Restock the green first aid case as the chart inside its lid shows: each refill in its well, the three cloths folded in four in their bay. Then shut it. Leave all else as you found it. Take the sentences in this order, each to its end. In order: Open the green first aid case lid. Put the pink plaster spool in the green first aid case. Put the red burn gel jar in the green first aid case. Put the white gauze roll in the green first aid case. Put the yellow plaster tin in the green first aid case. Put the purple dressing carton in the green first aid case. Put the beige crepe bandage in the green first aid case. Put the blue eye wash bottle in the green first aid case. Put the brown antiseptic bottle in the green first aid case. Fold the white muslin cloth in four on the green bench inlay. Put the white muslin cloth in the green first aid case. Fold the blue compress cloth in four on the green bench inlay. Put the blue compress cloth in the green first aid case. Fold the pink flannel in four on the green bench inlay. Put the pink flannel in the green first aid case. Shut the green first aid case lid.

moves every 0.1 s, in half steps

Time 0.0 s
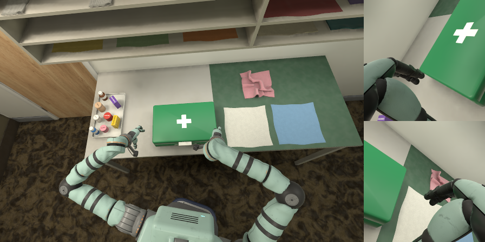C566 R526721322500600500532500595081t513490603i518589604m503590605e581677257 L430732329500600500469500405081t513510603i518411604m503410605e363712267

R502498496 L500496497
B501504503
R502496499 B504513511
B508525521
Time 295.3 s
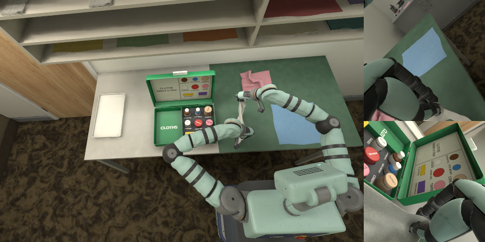C566 R567743388494597524406487531000t513529604i517538604m504536604e652708331 L568743332500600500404500472000t513474604i517463604m503464604e478701300

R489436512507498502500 L491436505500490500500
R489434512508496503500 L490434506498490501500e501468489
R491438511508496503500 L491436505498492501500e501468489
R495448510 L493448504500492500500
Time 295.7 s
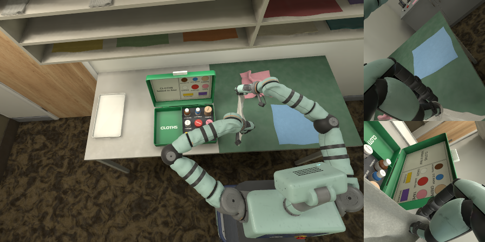C566 R564729391492596528406483528000t513529604i517538604m504536604e647703330 L566729334500600500406500465000t513474604i517463604m503464604e478694297

R497460505504498502500 L496460501500494500500
R500478503 L499478498
hold
hold
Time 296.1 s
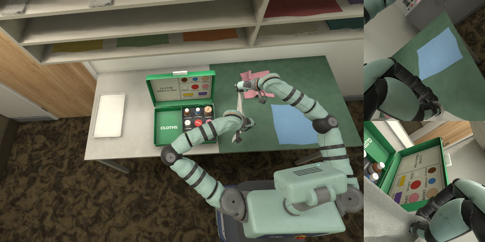C566 R563724392491595529405482527000t513529604i517538604m504536604e645701330 L565724335500600501407501463000t513474604i517463604m503464604e478692296

R504498502
hold
hold
hold
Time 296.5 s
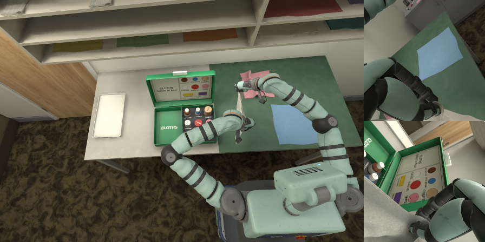C566 R562724392491595529405482527000t513529604i517538604m504536604e645701330 L565724335500600501407501463000t513474604i517463604m503464604e478692296

hold
hold
hold
hold
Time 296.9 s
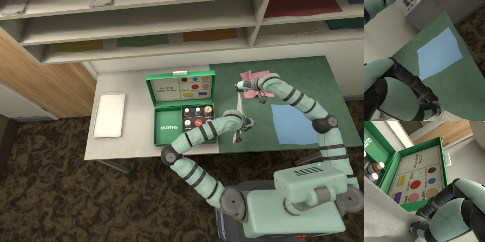C566 R562724392491595529405482527000t513529604i517538604m504536604e645701330 L565724335500600501407501463000t513474604i517463604m503464604e478692296

hold
hold
hold
hold
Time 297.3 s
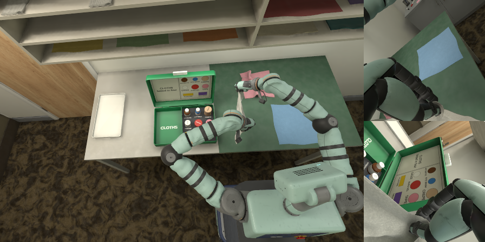C566 R562724392491595529405482527000t513529604i517538604m504536604e645701330 L565724335500600501407501463000t513474604i517463604m503464604e478692296

hold
hold
hold
hold
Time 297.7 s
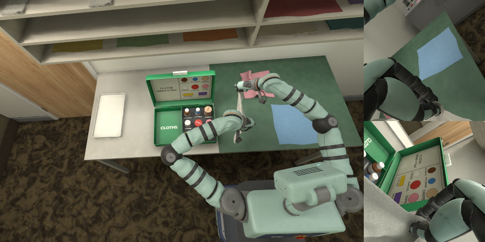C566 R562724392491595529405482527000t513529604i517538604m504536604e645701330 L565724335500600501407501463000t513474604i517463604m503464604e478692296

hold
hold
hold
hold
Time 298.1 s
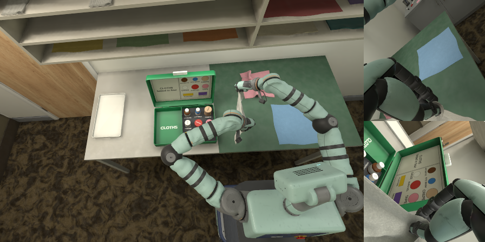C566 R562724392491595529405482527000t513529604i517538604m504536604e645701330 L565724335500600501407501463000t513474604i517463604m503464604e478692296

hold
hold
hold
R506500500
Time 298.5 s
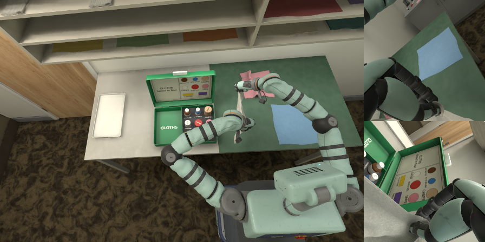C566 R562724392491595529405482527000t513529604i517538604m504536604e645701330 L565724335500600501407501463000t513474604i517463604m503464604e478692296

R506508500 L502504496
R507516499e500506503 L503510495
R509528498e504508505 L505516496
R511536498e508518506 L509520498
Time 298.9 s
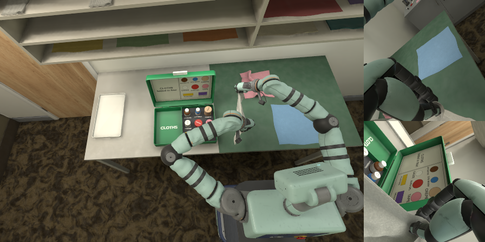C566 R563728392491595529405482527000t513529604i517538604m504536604e646702330 L565726335500600501407500463000t513474604i517463604m503464604e478693296

R511538498 L511522498
R514534498 L513522497
R517532498 L516520497
R517528498 L516520497
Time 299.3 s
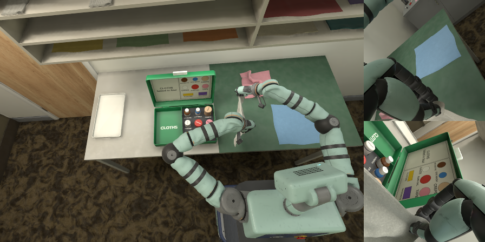C566 R565736392491595530405482527000t513529604i517538604m504536604e650706331 L567731336500600500407500463000t513474604i517463604m503464604e479695298

R521524497 L520520496
R527520498 L526520496
R531520500 L530520498
R533520501 L533520498
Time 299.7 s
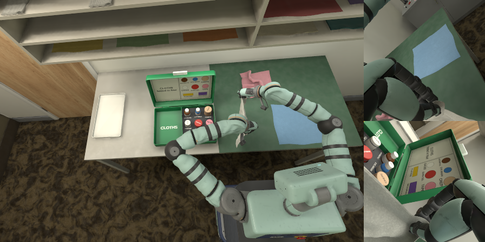C566 R570741392491595530405482527000t513529604i517538604m504536604e656709331 L572736336500600500407500463000t513474604i517463604m503464604e482696302

R533518501 L533518498
R534520500 L531518497
R533520498 L531520497
R533520498 L531520497
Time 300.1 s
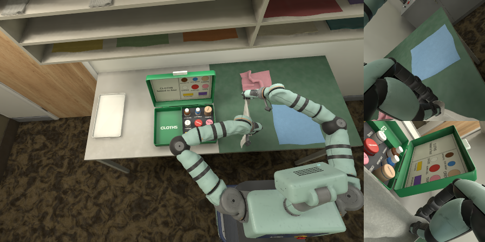C566 R577745392491595530405482527000t513529604i517538604m504536604e662712330 L579740336500600500407500463000t513474604i517463604m503464604e487698307

R534520500 L533520498
R534520500 L534522497
R534520500 L534522497
R534522500 L531520497
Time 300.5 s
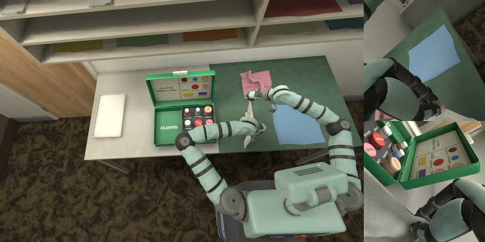C566 R584750392491595530405482527000t513529604i517538604m504536604e668715330 L586745336500600500407500463000t513474604i517463604m503464604e492700312

R533522498 L531520497
R533522498 L531522497
R531522500 L531522497
R531522500 L531522497
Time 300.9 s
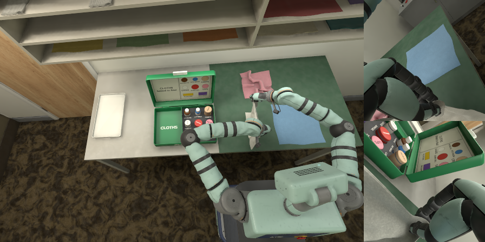C566 R591755392491595530405482527000t513529604i517538604m504536604e673718328 L592750337500600500407500463000t513474604i517463604m503464604e498703317

R531522500 L531522497
R531522500 L531522497
R531522500e516512494 L531522497
R530524498 L529524496
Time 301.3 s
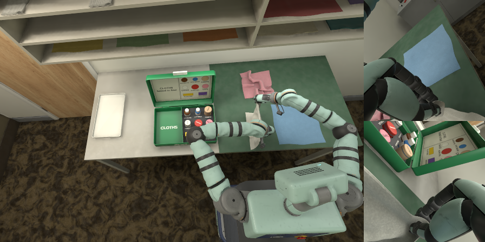C566 R597760393491595530405482527000t513529604i517538604m504536604e678721326 L599755337500600500407500463000t513474604i517463604m503464604e505706321

R530522498 L529524496
R528522499 L529522496
R524518500 L523518496
R517514498 L516514497
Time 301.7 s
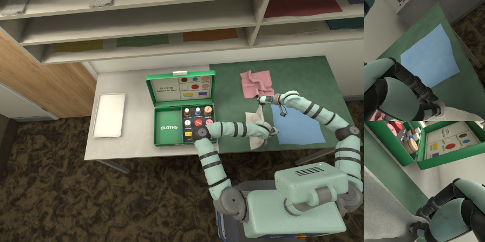C566 R603765393491595530405482527000t513529604i517538604m504536604e682724325 L605760337500600500407500463000t513474604i517463604m503464604e510709323

L507506496
R502500499
hold
hold
hold
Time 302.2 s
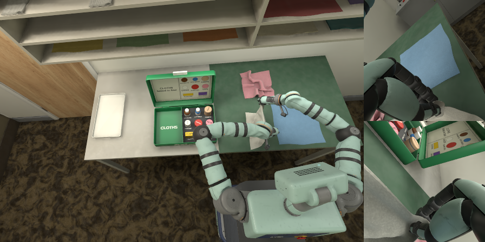C566 R604766393491595530405482527000t513529604i517538604m504536604e683724324 L606761337500600500407500463000t513474604i517463604m503464604e511710324

R495500497500498497500 L493502495498500501500
R486502496499498496500 L485504495497500505500
R477504498499498493500 L475504495497500508500
R472504498498496491500 L466506495495500510500
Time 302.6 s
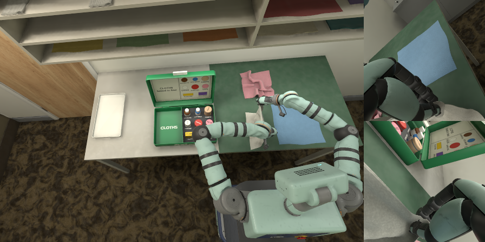C566 R602767393493596529405485526000t513529603i517538604m504536604e680724326 L603762337497600499407496463000t513474604i517463604m503464604e509709323

R470506496498496491500 L465510493495500512500
R470508496499496493500 L466512495495500512500
R472508498500496494500 L468512496495498512500
R470510496500498494500 L469512495493498514500
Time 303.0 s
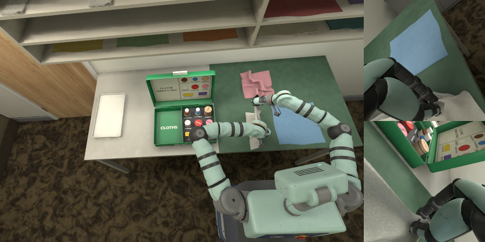C566 R595769393497596527403491523000t513529603i517538604m504536604e673724328 L595765337488599495408487462000t513474604i517463604m503464604e506708322

R472512498499498496500 L469514495493498514500
R472512498499498496500 L469516495493496514500
R472514498500498494500 L469518495493494514500
R475514498500498494500 L469518495493494514500
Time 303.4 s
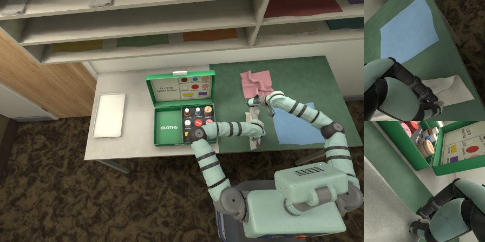C566 R589772392501597526402495522000t513529603i517538604m504536604e666725329 L588769337479597490411476460000t513474604i517463604m503464604e505707321

R479510497 L475516495495494512500
R485508497 L485512495497496508500
L492506494497498505500
R500500497502500499500
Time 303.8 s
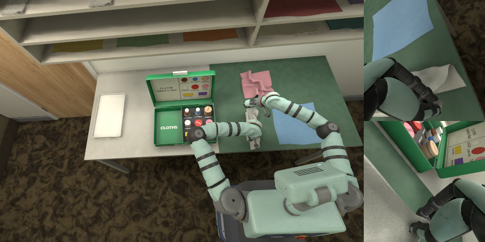C566 R585774392502597526402496521000t513529603i517538604m504536604e663726330 L584771337473595486414470458000t513474604i517463604m503464604e505706321

hold
hold
hold
hold
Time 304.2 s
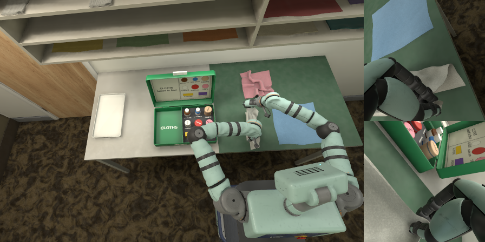C566 R585774392502596526402496521000t513529603i517538604m504536604e662726330 L584771336472595486415469458000t513474604i517463604m503464604e505706321

hold
R504486499 L506484495502502499500
R509470498 L513468494502502496500
R513456497 L520454493503502495500
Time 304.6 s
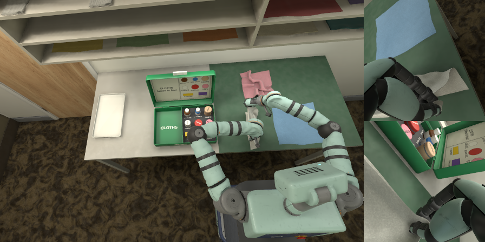C566 R586770392502596526402496521000t513529603i517538604m504536604e663724330 L585767336474596488414471459000t513474604i517463604m503464604e505705321

R517448496e511472501 L526444491502504493500
R523450496e516472500 L530444492502504493500
R526456496e517480498 L532452494503502492500
R527468498e516488497 L536464496503502492500
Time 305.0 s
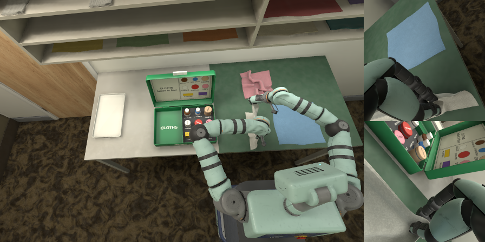C566 R591761391502596526402496521000t513529603i517538604m504536604e668718330 L592756336480597491411478460000t513474604i517463604m503464604e507699321

R528476499 L537474497502502493500
R537480500 L540480497502500493500
R541486499 L541486496503500495500
R547488499 L544488496503500495500
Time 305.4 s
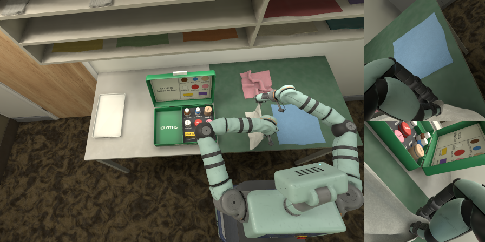C566 R599757392502596527402496521000t513529603i517538604m504536604e674716328 L601752336484598493410482460000t513474604i517463604m503464604e513698322

R550490500 L546490498502500493500
R545496501 L543496498502500493500
R541500499 L540500497503500495500
R538508499 L537508497503500495500
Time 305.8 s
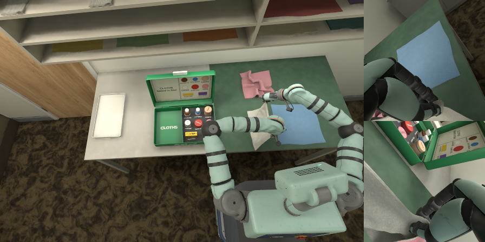C566 R609757392502596527402496521000t513529603i517538604m504536604e681716325 L611752337488599495410487459000t513474604i517463604m503464604e521698324

R537516500 L534516497502500493500
R534520500 L531522497502500493500
R531526500 L531526497505500493500
R531526500 L530526495505500493500
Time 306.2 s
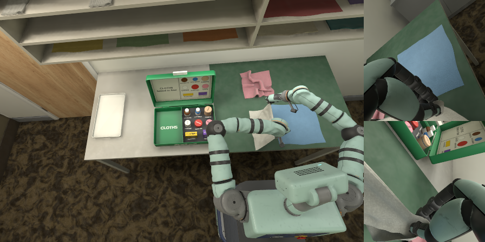C566 R616762392502596526402496521000t513529603i517538604m504536604e686719323 L618757337492600497409492459000t513474604i517463604m503464604e526702326

R531526500 L529524496502500493500
R531526500 L529526496502500493500
R533526498 L529526496503500492500
R530526498 L526526496503500492500
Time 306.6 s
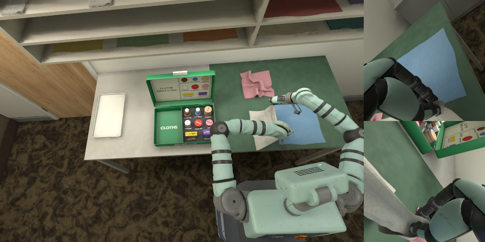C566 R623768393502596527402496521000t513529603i517538604m504536604e690723321 L625763337497600498409497459000t513474604i517463604m503464604e531708327

R526522499 L522524495502502493500
R517518498e502506499 L513518497502502496500
R504512499e497504503 L502514496
R489506496 L484508493502500499500e484504500
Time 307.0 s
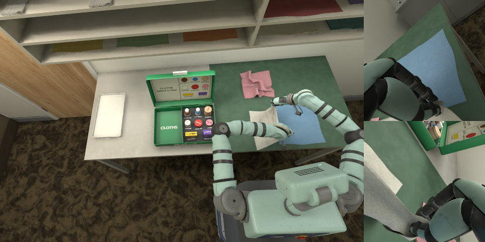C566 R626772393502596526402496521000t513529603i517538604m504536604e691725320 L627767337499600500409499460000t513474604i517463604m503464604e533712328

R475502495 L468506493
R469500498 L461504494
R466504497 L458506494
R468506496 L459510495498500501500
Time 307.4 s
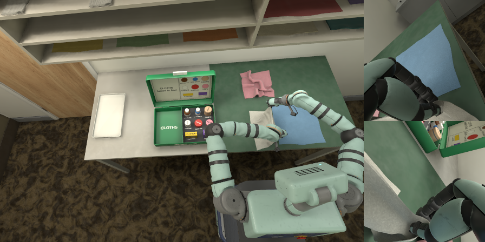C566 R619773392502596526402496521000t513529603i517538604m504536604e688725322 L618769337500600500409500459000t513474604i517463604m503464604e525712327

R470510496 L462512496497500505500
R470512496 L464516494497500508500
R472512498 L465518496495500510500
R472514498 L465518496495500510500
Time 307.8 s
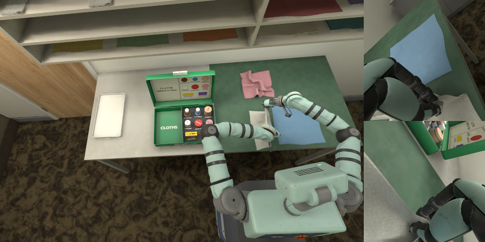C566 R613776392502596526402496521000t513529603i517538604m504536604e684727323 L610773337494600497409494459000t513474604i517463604m503464604e520713326

R473516497 L466520495497500508500
R473518497 L469522495495500507500
R476518497500500500500 L472522495497500505500
R479518497 L472522495498500504500
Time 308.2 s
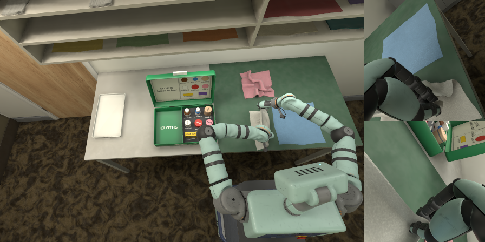C566 R608780392502597526402496521000t513529603i517538604m504536604e680729325 L604778336490599495409489459000t513474604i517463604m503464604e516714325

R480518499 L474522494498500504500
R479518497 L476524494498500504500
R482518497 L478526495
R486516499 L482522494
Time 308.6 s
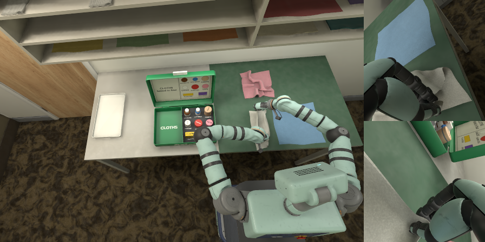C566 R603785392502597526402496521000t513529603i517538604m504536604e676732326 L599784336488599495410487460000t513474604i517463604m503464604e512717324

R490510498 L488514495
R496504498 L495506494
L500502494
hold
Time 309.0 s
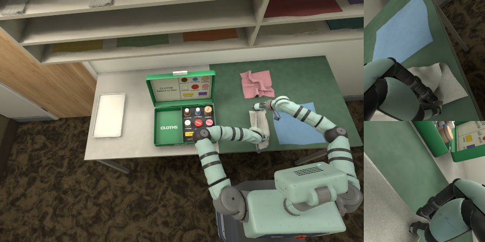C566 R602786392502597526402496521000t513529603i517538604m504536604e675733326 L597785336488599495410487459000t513474604i517463604m503464604e511719324

hold
R500498497
R500496497 L500496494
R502484499 L503484497
R501470502 L508470501
R503456500 L517456504
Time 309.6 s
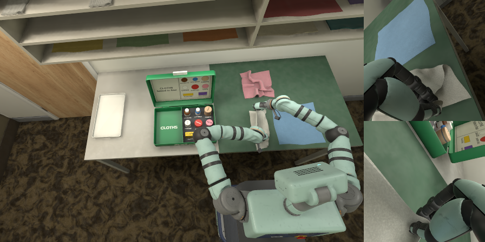C566 R602783392502597526402496521000t513529603i517538604m504536604e676731326 L598782337488599495410487459000t513474604i517463604m503464604e511716324

R506446500e501470504 L521448506
R508444501e503468503 L524448506
R509450498 L526450506
R510456499 L528456505
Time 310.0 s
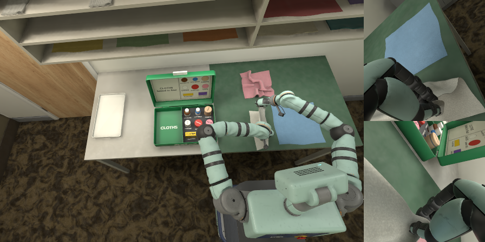C566 R604772393502596526402496521000t513529603i517538604m504536604e677724326 L603771339488599494410487460000t513474604i517463604m503464604e516709325

R510462499 L528462502
R516468500 L530468501
R524472498 L533472498
R531474497 L536474498502500496500
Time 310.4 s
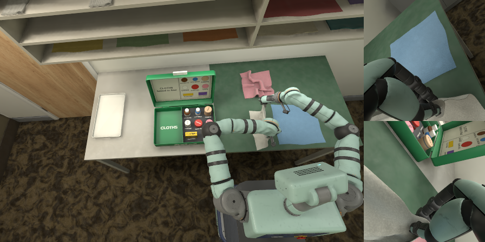C566 R608765393502596526402496521000t513529603i517538604m504536604e680721326 L610764339488599494410486460000t513474604i517463604m503464604e522705326

R538478499 L537478497503500495500
R541482499 L536482498503500495500
R540486500 L534486500503500495500
R534494500 L530496498503500495500
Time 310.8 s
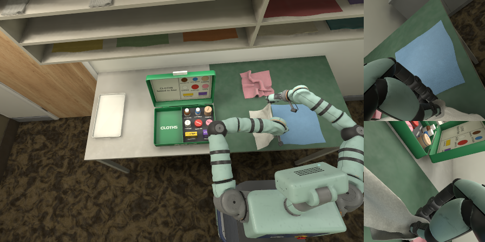C566 R617762393502596526402496521000t513529603i517538604m504536604e686720323 L619761340491600496409490460000t513474604i517463604m503464604e528704326

R527502498 L526504499502500496500
R524512498 L524510498502500496500
R523518499 L523516499502500493500
R521520500 L520520499502500493500
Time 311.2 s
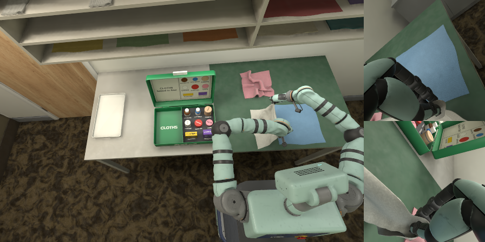C566 R623765393502596526402496521000t513529603i517538604m504536604e689722321 L625764340495600497409494460000t513474604i517463604m503464604e533707327

R520520499 L519522497503500495500
R521520497 L521522497
R524522498 L523522499502500496500
R523522499 L521522497503500495500
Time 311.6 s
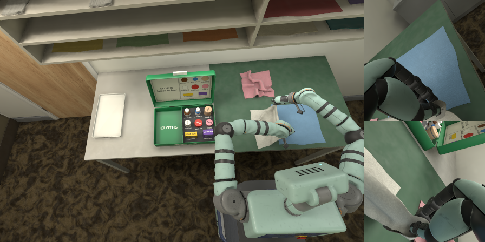C566 R629770394502596526402496521000t513529603i517538604m504536604e692725319 L630769340498600498409497460000t513474604i517463604m503464604e537712328

R519522497 L519522497
R511516498 L509518498
R500512497e494504505 L500512497500500497500
R485506497 L485506497
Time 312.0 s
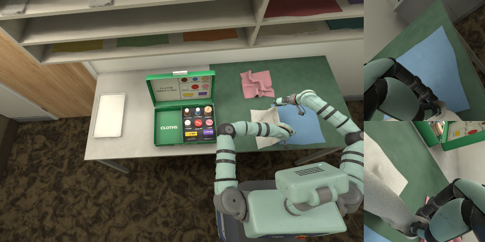C566 R631775394502597526402496521000t513529603i517538604m504536604e693727318 L633774340500600499409499460000t513474604i517463604m503464604e539716328

R470504496 L470504496
R462502496 L465504496
R462504496 L462504496
R465506496 L463506497
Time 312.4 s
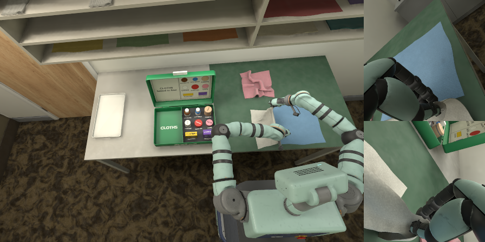C566 R624777393502597526402496521000t513529603i517538604m504536604e689727321 L626776340500600500409500459000t513474604i517463604m503464604e532717328

R466510497 L466512497500500503500e475500498
R468514496 L468516496498500504500
R468516496 L468516496497500505500
R469518495 L470518496497500505500
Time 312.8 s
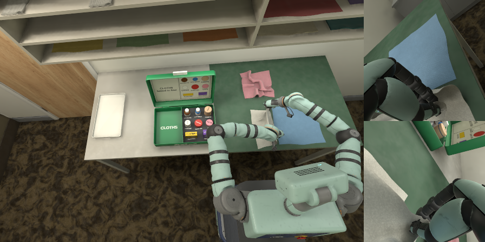C566 R617780393502597526402496521000t513529603i517538604m504536604e685729323 L619779340498600499409497460000t513474604i517463604m503464604e527718327

R473518497 L472520498497500505500
R473518497 L473520497498500507500
R476518497 L476520497
R478520495 L479520497498500504500
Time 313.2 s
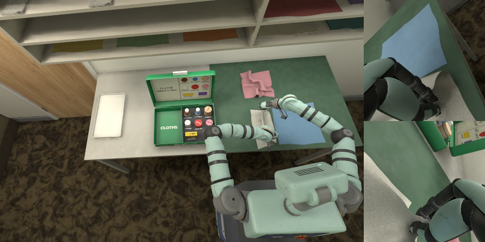C566 R612785393502597526402496521000t513529603i517538604m504536604e681732324 L613785339494600497409493460000t513474604i517463604m503464604e523720327

R480520496 L482520497497500505500
R485516497 L486516496
R490510498 L490510498500500503500
R495504497 L495504497
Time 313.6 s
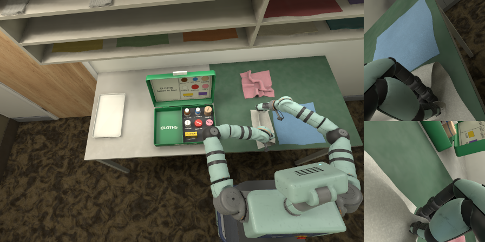C566 R608789393502597526402496521000t513529603i517538604m504536604e678735325 L610789339491599496409490460000t513474604i517463604m503464604e522721327

hold
hold
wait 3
R497496497
hold
